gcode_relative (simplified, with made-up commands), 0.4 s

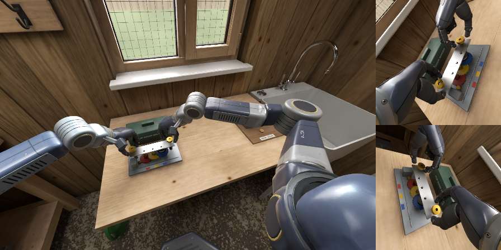R 506 -68 89, 0 0 -100, 71 70 0, 36, tips 14 21 124, 24 72 125, 6 72 125, -10 40 60, -22 40 55. L 502 97 88, -1 0 -100, -81 59 1, 34, tips 15 -22 124, 24 -71 125, 6 -71 125, -10 -41 61, -22 -40 54. Base. Head -18 43. Camera 112 -26 544, 69 -23 -69, -31 -95 0

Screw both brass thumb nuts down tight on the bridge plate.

T1 G91 G1 X0.7 Y0.0 Z-0.2 A-0.1 B0.2 C36.5 S35.1
T1 M100 (index) 0.0 -1.1 0.0
T1 M100 (ring) 0.1 -0.1 1.8
T1 M100 (little) 0.9 -1.7 2.7
T2 G91 G1 X0.0 Y-0.5 Z0.6 A0.2 B0.1 C35.6 S34.4
T2 M100 (ring) 0.0 -0.3 2.0
T2 M100 (little) 0.3 0.0 4.5
